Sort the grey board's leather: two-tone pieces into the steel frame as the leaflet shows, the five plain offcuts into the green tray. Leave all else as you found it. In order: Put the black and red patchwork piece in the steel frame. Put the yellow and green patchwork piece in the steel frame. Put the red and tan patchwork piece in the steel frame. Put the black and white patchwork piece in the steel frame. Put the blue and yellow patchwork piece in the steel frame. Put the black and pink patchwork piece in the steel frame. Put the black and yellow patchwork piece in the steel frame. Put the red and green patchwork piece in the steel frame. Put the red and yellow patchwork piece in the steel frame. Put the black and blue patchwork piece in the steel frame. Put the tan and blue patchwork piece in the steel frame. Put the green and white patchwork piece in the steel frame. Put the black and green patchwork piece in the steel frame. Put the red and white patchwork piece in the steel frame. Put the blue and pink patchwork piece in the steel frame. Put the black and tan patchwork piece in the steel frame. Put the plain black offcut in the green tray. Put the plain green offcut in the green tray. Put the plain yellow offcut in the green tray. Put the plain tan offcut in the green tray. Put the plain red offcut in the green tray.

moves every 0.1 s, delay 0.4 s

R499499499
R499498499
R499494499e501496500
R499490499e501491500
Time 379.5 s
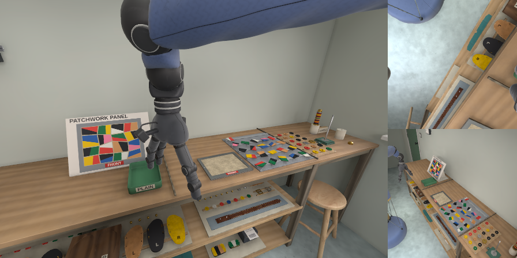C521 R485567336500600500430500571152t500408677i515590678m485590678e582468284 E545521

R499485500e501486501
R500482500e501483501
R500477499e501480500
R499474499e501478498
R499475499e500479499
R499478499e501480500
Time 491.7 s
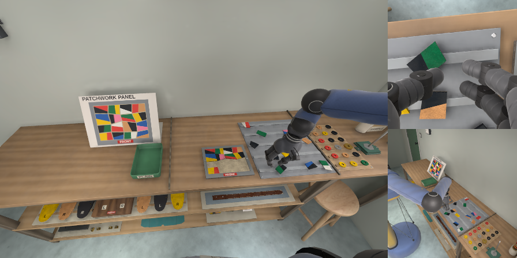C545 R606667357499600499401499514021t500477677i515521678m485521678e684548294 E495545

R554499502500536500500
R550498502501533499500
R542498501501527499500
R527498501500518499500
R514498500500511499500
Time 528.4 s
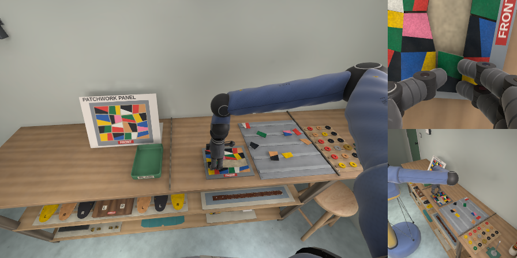C545 R526675361500600499511499401012t500482676i515516678m485516678e628558357 E495545

R500501501500499500500e497492501
R500501500e499491502
R499500500e498490502
R499502499e497492501
R499501499e498494501
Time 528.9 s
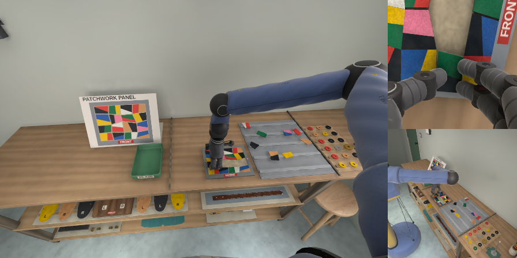C545 R525675361500600499512499401012t500482676i515516678m485516678e627556358 E495545

R499500499e500497500
hold
R499499499e499496500
R498499499e496492503
R497498499
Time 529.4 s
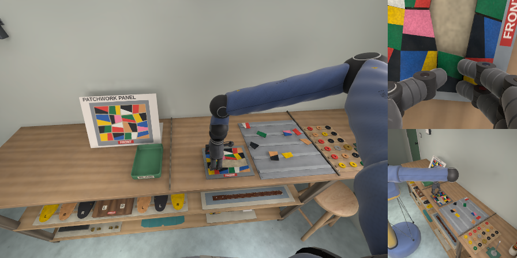C545 R526677361500600499512499401012t500482676i515516678m485516678e625552359 E495545

hold
R498498499500500500500
hold
hold
Rt500507497i500496498m500496498
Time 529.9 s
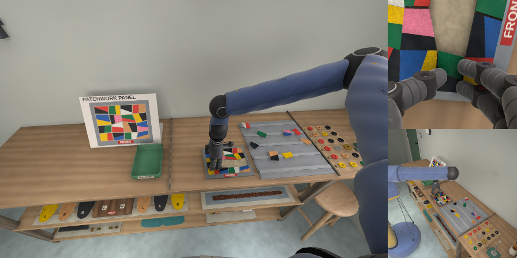C545 R525677361500600499512499401012t500482676i515516678m485516678e624548360 E495545

Rt500501499i500501499m500500499
Rt500497500i500504500m500504500
Ri500504500
Rt500496501
Rt500498500
hold
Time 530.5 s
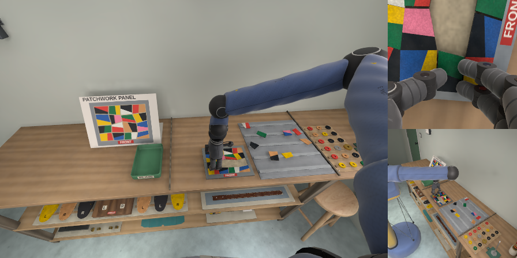C545 R525677361500600499512499401013t500482676i515517678m485517678e623548360 E495545

R500498499
R499494499
R500489500t500496500i500505500m500505500
R504484505500497500500t500495500
R511482512500492500500
R521484525501485500500
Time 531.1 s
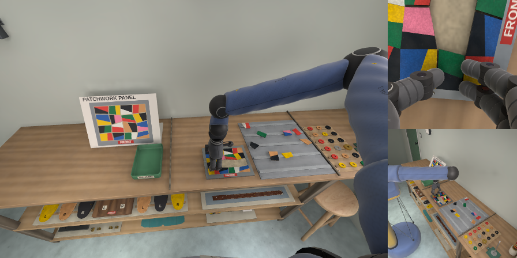C545 R525676361500600499512499401020t500478676i515520678m485520678e624548360 E495545

R530489536501480500500
R536493543500476499500e522490485
R538496545500474499500e520490486
R537498545501474500500e517493487
R538498546501474500500
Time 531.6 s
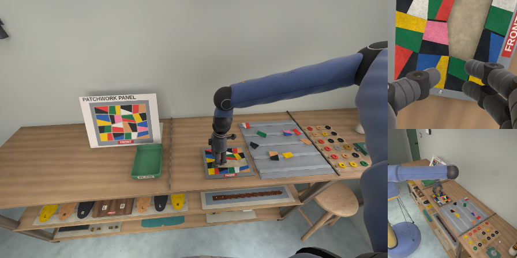C545 R530669368500600499525500403029t500473676i515525678m485525678e629543356 E495545

R538498546501474500500
R538498546501474500500
R538499546501474499500e502495498
R537498545502474499500e499493500
R537498545502474500500e496494502
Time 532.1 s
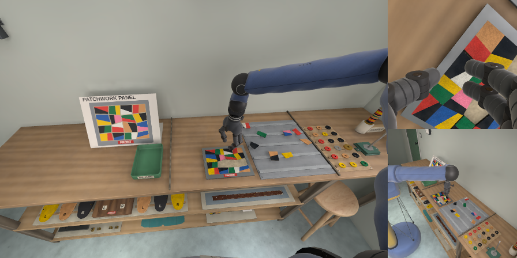C545 R551668392500600499566499425029t500473676i515525678m485525678e639538349 E495545

R537498545501475500500e494497504
R536498543501476499500
R533498539502477499500
R523498529502483500500
R514498517501490499500
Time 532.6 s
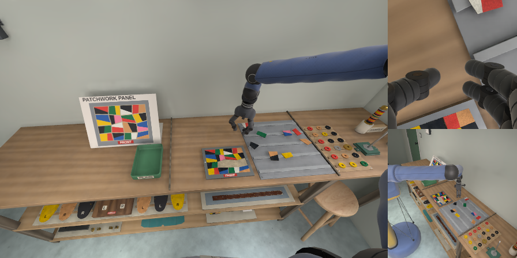C545 R572668418500600499594500466029t500473676i515525678m485525678e640535348 E495545

R506498507501495499500
hold
hold
hold
R500505499
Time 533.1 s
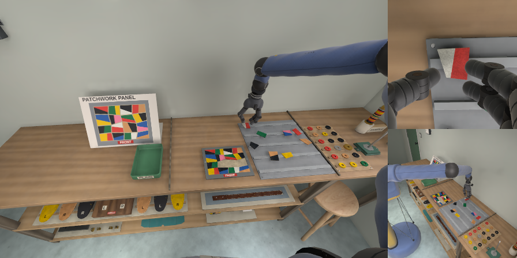C545 R588668436500600499600500501029t500473676i515525678m485525678e636534350 E495545

R500511500
R500513500
R499512499
R499509498
R499505498
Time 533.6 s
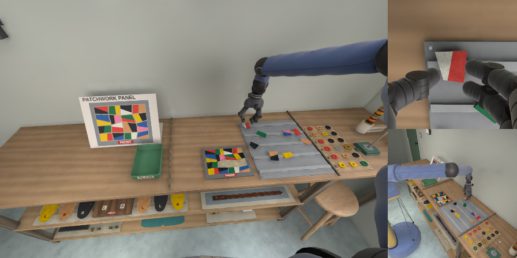C545 R588669437500600500600500502029t500473676i515525678m485525678e636534351 E495545

R499501499
hold
Rt500503500i500496500m500496500
Rt500510500i500495500m500495500
hold
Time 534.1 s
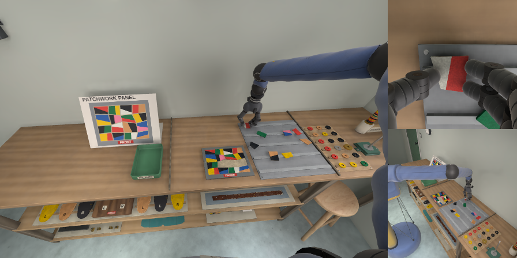C545 R589675437500600500600500502029t500473676i515525678m485525678e635538351 E495545

Rt500504500i500495500m500495500
Rt500499500i500499500m500494500
Rt500504498i500497499m500497499
Rt500509497i500495498m500495498
Rt500513496i500493497m500493497
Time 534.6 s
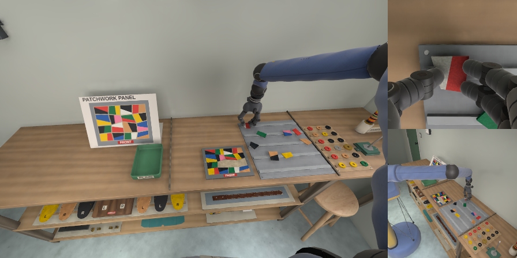C545 R589675437500600500600500502021t500478677i515522678m485522678e635538352 E495545

Ri500492497
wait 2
R500493499
R499487498
R494488492500504500500
R488494483500509500500
R480498470500517500500e509503494
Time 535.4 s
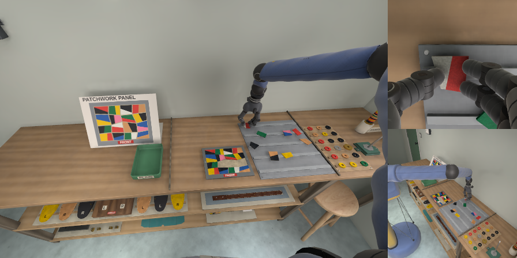C545 R589675437500600500600500502020t500478677i515522678m485521678e635538352 E495545

R472499457500525500500e512506492
R467498451500529500500e512509492
R464499447499531500500e511511493
R463499447499532501500e506510496
R464499447499532501500e506509496
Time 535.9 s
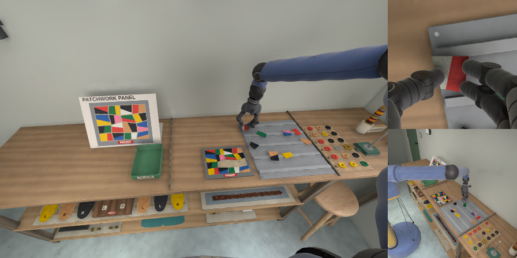C545 R582672428500600500599500483020t500478677i515522678m485521678e639536349 E495545

R463499446499532501500e502510499
R463499445498532500500e498509503
R464499447498531500500
R464500448499531500500
R465502448499530500500
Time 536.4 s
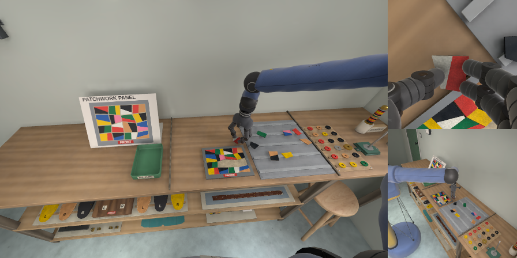C545 R563672400500600501572501430020t500479677i515522678m485521678e645539345 E495545

R469505453499528501500e489511509
R477505466499521501500
R485505478499513500500
R492502490499506500500
R497500496
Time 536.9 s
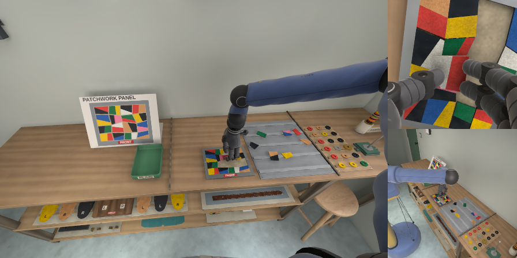C545 R544673372501600501522500402020t500479677i515522678m485521678e641545348 E495545

hold
hold
R499500499500499500500
R499502499500498500500
R499502499
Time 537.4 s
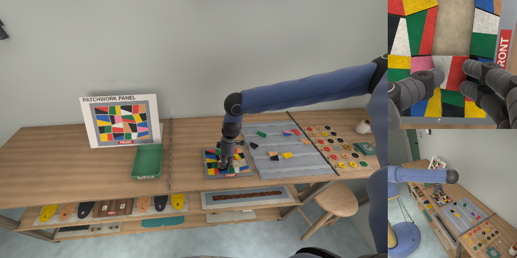C545 R539675364500600500504500400020t500479677i515522678m485521678e637548351 E495545

R499501499
R499501499
R500502499
hold
R499499499
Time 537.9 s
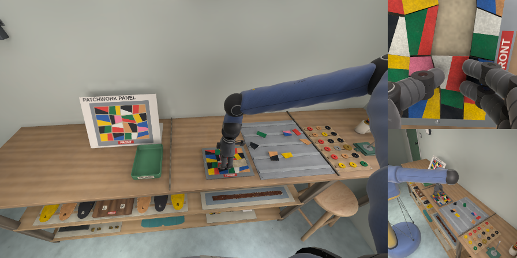C545 R539676364500600499506499400020t500479677i515522678m485521678e637549351 E495545

R497499499
R496499499
hold
hold
hold
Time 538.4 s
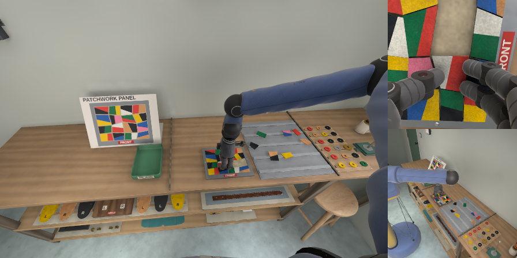C545 R539677364500600500506500400020t500479677i515522678m485521678e637550352 E495545

hold
Rt500509496i500492497m500493497
Rt500504498i500496499m500497499
Rt500498499i500500499m500501499
Rt500497500i500501500m500502500
Rt500496500i500502500m500503500
hold
Ri500501500m500501500
hold
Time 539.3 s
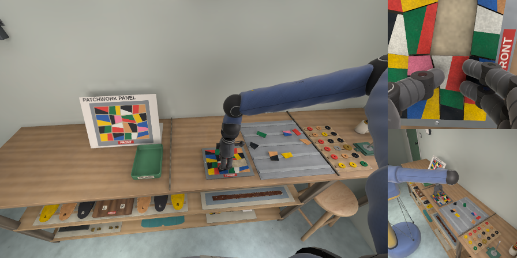C545 R539677363500600500506500400021t500478677i515522678m485521678e636550352 E495545

R499496499t500501500
R499491499
R503486501t500499500i500501500m500501500
R511483504t500499500
R525484511500499500500
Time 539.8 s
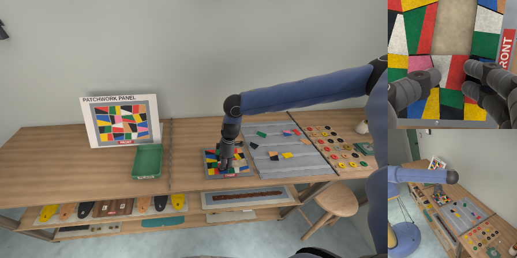C545 R538677363500600499506499400026t500474677i515523678m485523678e636550352 E495545

R541486520e535488472
R552490525500499500500
R557495528
R558498529500499499500
R559499529e529498470
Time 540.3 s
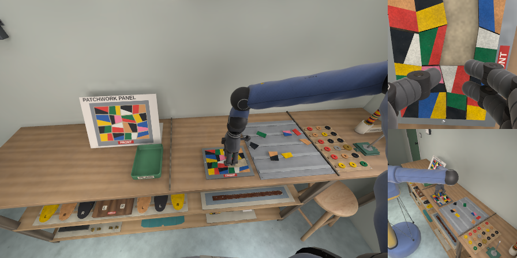C545 R547670368500600500507500400027t500474677i515524678m485524678e643546347 E495545

R559498529501499499500
R559498529501498499500
R560499529
R560498529e515500481
R559498529501499499500e511498485
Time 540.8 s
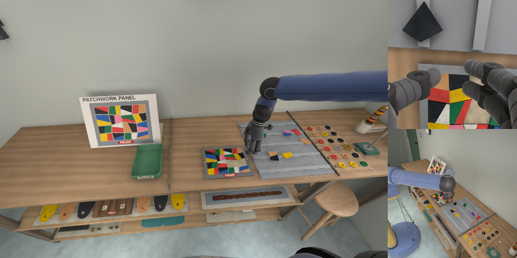C545 R578669384500600499509499400027t500474677i515524678m485524678e660543330 E495545

R557498529e508500489
R559498529501499499500e506502492
R560497530501499499500e501501499
R557498528501499499500e499501502
R554499527501499499500e496502506
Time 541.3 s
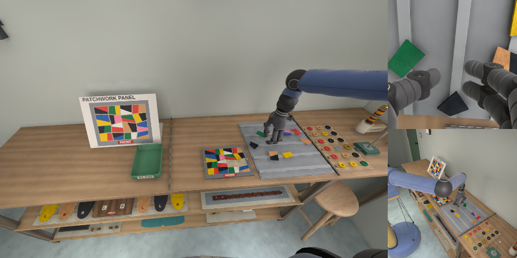C545 R611668400499600499511499401027t500474677i515524678m485524678e669542319 E495545

R544499522
R529498515
R515498508
R504498502
R499497499501499499500
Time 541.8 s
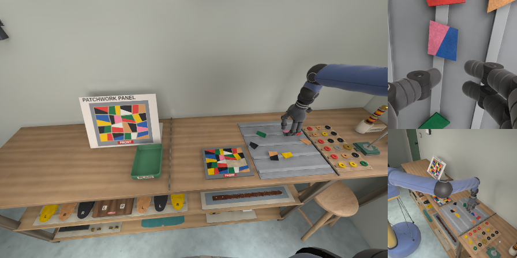C545 R643668416499600499513499401027t500474677i515524678m485524678e670543317 E495545

hold
R499498499
R499502499
R499508499
R499512499500499500500
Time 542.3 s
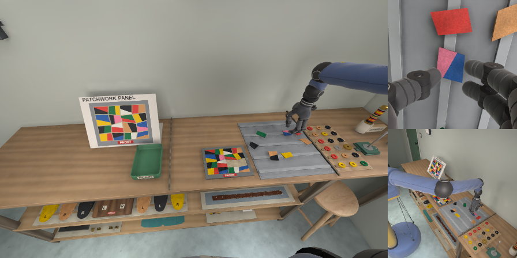C545 R649668419500600500514500401027t500474677i515524678m485524678e669543318 E495545

R499512499
R499510499
R499507499
R499503499
hold
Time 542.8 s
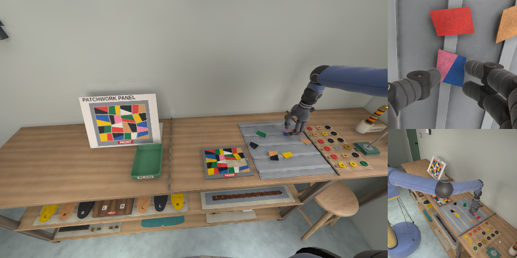C545 R650672419500600500515500401027t500474677i515524678m485524678e669545319 E495545

hold
Rt500504500i500496500m500496500
Ri500495500m500495500
Rt500505500
Rt500505500i500494500m500495500
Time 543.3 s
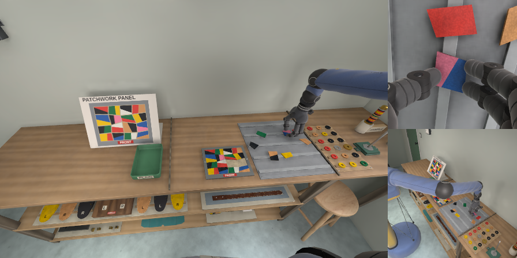C545 R650676419500600500515500401027t500474676i515524678m485524678e669546320 E495545

Rt500499500i500494500m500495500
Ri500494500m500499500
R499500499t500504499i500497499m500497499
Rt500509497i500495497m500495497
Rt500513496i500493496m500493497
Rt500512496
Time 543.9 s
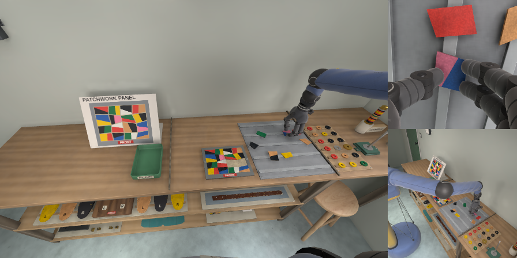C545 R650675419500600500515500401020t500477677i515520679m485520679e669546320 E495545

hold
hold
R499493499
R498487498
R494488496500505500500
R488494492500511500500
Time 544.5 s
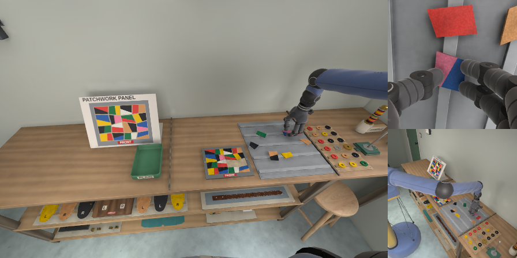C545 R650676419500600500515500401020t500477677i515520678m485520678e669546320 E495545

R479498486500521500500e502502497
R471498481500529500500
R465498478499534500500
R462498476499537500500
R463499476500537500500
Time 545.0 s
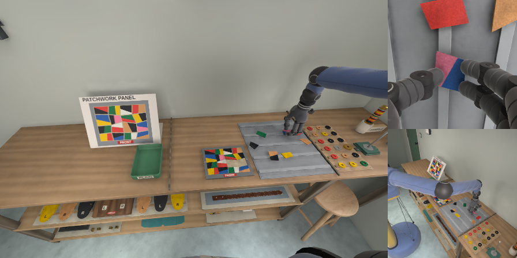C545 R646672417500600500503500400020t500478677i515520678m485520678e670545318 E495545

R463499476500537501500e501505498
R463499477499537501500e499502502
R462498477499538501500
R462499477499538501500
R462498477500537501500
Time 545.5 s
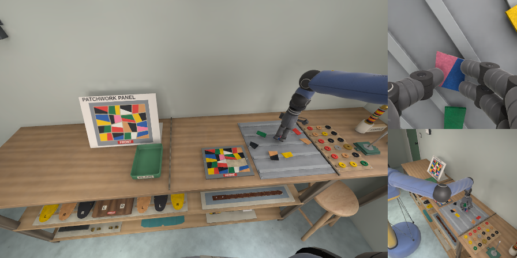C545 R627672405501600501440501420020t500478677i515520678m485520678e673548314 E495545

R464499476500536500500
R464498477499537500500e496504508
R464499478499536501500e494502509
R465498478500535501500
R464499477500536500500
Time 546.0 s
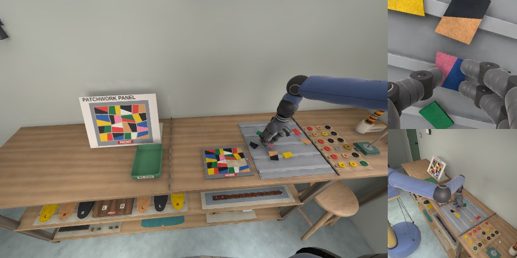C545 R607672393501600501402501479020t500478677i515520678m485520678e672550315 E495545

R464499477500536500500
R465499478500535501500e491505512
R464498477500536501500e489503514
R465500478500535501500e487497517
R466503479500534501500e485495519
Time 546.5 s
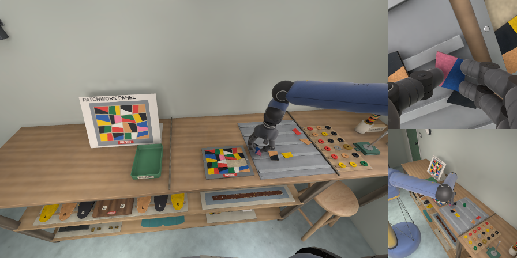C545 R588672381502600500411501545020t500478677i515520678m485520678e669552320 E495545

R472503483499528501500e488498515
R481504487499519500500
R491503492500510500500
R496501496
hold
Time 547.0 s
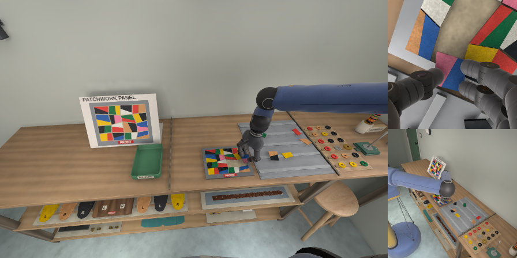C545 R569673369501600500457500590020t500478677i515520678m485520678e662552329 E495545

hold
hold
R499500500
R499501499
R499501499
R499501499
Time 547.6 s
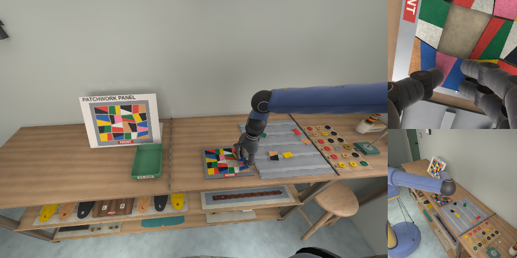C545 R566675367501600500469501595020t500478677i515520678m485520678e659553332 E495545

R499501499
R499502499
hold
hold
R500498499
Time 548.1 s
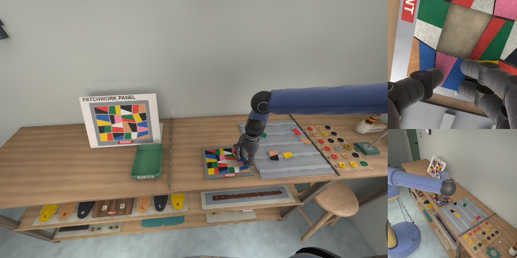C545 R566676367501600500469501595020t500478677i515520678m485520678e659553332 E495545

R501498499
hold
hold
hold
Rt500508497i500495498m500495498
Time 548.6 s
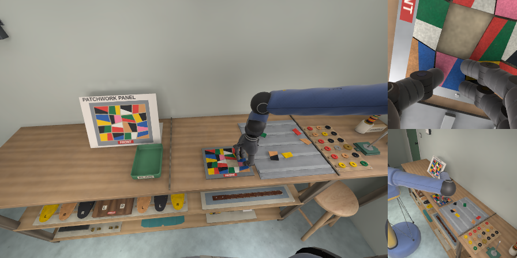C545 R566677367501600500469501595020t500478677i515520678m485520678e659554332 E495545

Rt500502499i500500499m500500499
Rt500498500i500504500m500503500
Rt500497500m500504500
Rt500496500
Rt500498500
hold
R499497499
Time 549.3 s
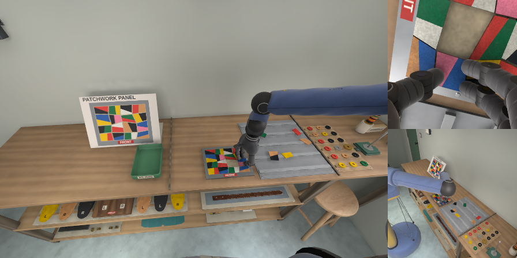C545 R566677367501600500469501595021t500477677i515521678m485521678e659554332 E495545

R499493499e501495499
R500489499t500498500i500503500m500502500
R505485500500496500500
R513482502500490500500
R526483504500480500500i500501500e517487479
R537488506499472500500e523489472
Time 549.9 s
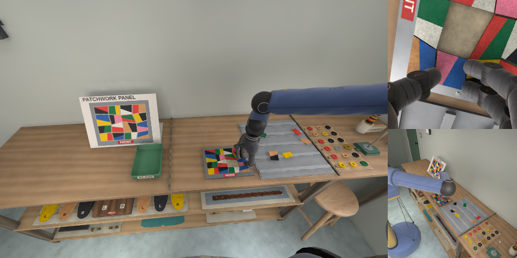C545 R566675367501600500469501595027t500474677i515523678m485524678e659553332 E495545

R542493508500468500500e523496469
R545497508500466500500e524499467
R546498509500466500500e522499468
R545499508500466500500
R543499508501466499500
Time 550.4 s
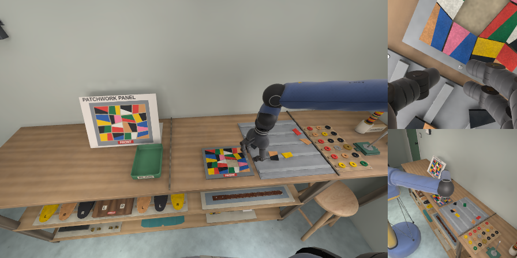C545 R577668369501600500444501583031t500473677i515526678m485526678e667547323 E495545

R540498507501469499500
R529498505501477499500
R518498503501486499500
R507498501500493499500
hold
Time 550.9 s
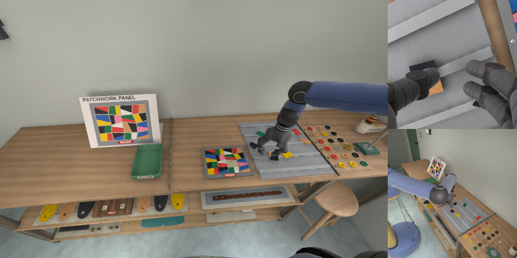C545 R602668374500600500405500532031t500473677i515526678m485526678e678547306 E495545

hold
hold
R499504498
R499510498e499503502
R499513499e500501502
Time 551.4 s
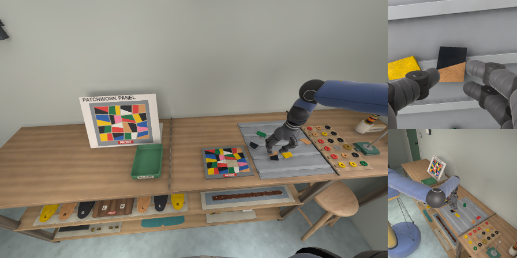C545 R611668376500600500400500508031t500473677i515526678m485526678e680547301 E495545

R499512499
R498510498
R498506498
R499501499
hold
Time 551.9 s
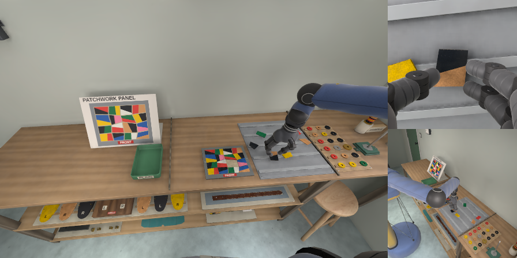C545 R611673376500600500400500508031t500473677i515526678m485526678e680548303 E495545

Rt500504500i500496500m500496500
Rt500505500i500490500m500495500
Rt500505500m500495500
Rt500505500i500499500m500495500
Rt500501500i500502500m500495500
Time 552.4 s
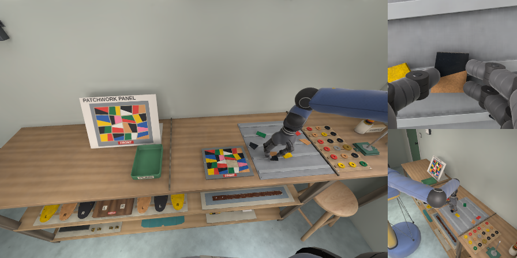C545 R611676376500600500400500508031t500473677i515526678m485526678e679550303 E495545

Rt500503499i500497499m500499499
Rt500506497i500493498m500496498
Rt500510496i500490497m500493497
Rt500511496i500490497m500492497
hold
hold
